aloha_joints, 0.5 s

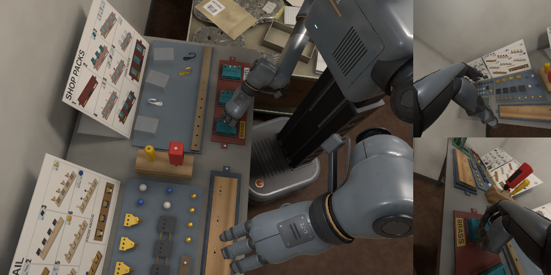R joints -30 22 -47 113 -24 -35 25, 317 -45 32, 11 4 -99, 87 48 12, 0, tips 17 36 107, 25 53 109, 6 44 67, -13 41 60. L joints 21 87 14 124 84 -91 39, 500 347 557, 0 0 -100, -100 0 0, 96, tips 17 13 122, 29 -106 123, 6 -107 125, -18 -107 121. Torso joints 813. Base. Camera 628 347 1097, -17 -32 -93, -94 34 6
[0.369, 1.520, 0.236, 2.164, 1.459, -1.580, 0.677, 1.00, 0.017, 0.013, 0.122, 0.029, -0.106, 0.123, 0.006, -0.107, 0.125, -0.018, -0.107, 0.121, -0.518, 0.387, -0.819, 1.971, -0.426, -0.615, 0.443, 0.00, 0.017, 0.036, 0.107, 0.025, 0.053, 0.109, 0.006, 0.044, 0.067, -0.013, 0.041, 0.060, 0.813, 0.000, 0.000, 0.000]

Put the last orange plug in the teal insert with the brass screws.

[0.369, 1.520, 0.237, 2.164, 1.459, -1.580, 0.677, 1.00, 0.017, 0.013, 0.122, 0.029, -0.106, 0.123, 0.006, -0.107, 0.125, -0.018, -0.107, 0.121, -0.516, 0.371, -0.811, 1.923, -0.438, -0.579, 0.450, 0.00, 0.018, 0.038, 0.107, 0.025, 0.051, 0.108, 0.006, 0.044, 0.067, -0.013, 0.041, 0.060, 0.813, 0.000, 0.000, 0.000]
